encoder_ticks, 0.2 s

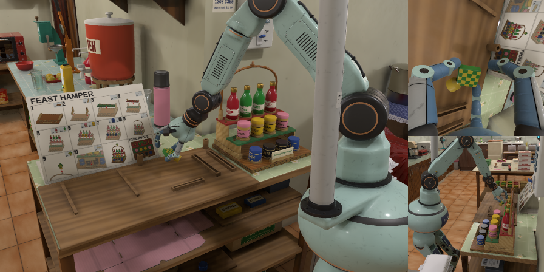R joints -27 34 116 -3 -13 42, 495 280 98, 49 31 -81, 86 -31 40, 57, tips 0 -38 147, 27 16 145, -34 20 147. Torso joints 282. Base. Camera -483 810 634, 75 -53 -40, -56 -82 3
1742,2437,3371,2019,1903,2530,57,0,-38,147,27,16,145,-34,20,147,282,0,0,2048

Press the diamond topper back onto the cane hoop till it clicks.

1744,2450,3429,2025,1726,2566,41,0,-32,146,27,16,145,-28,12,146,282,0,0,2048
